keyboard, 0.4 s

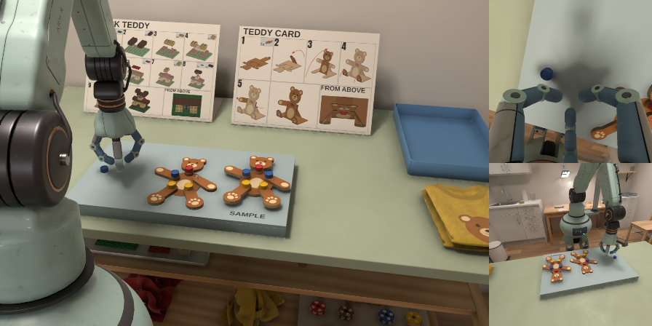R -289 594 983, 0 100 0, 97 0 -26, 27, tips 0 -22 133, 19 11 133, -19 11 133. Base. Camera 657, 1 51 86, 100 -1 0

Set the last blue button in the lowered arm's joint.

> a39 f4 w18 q2
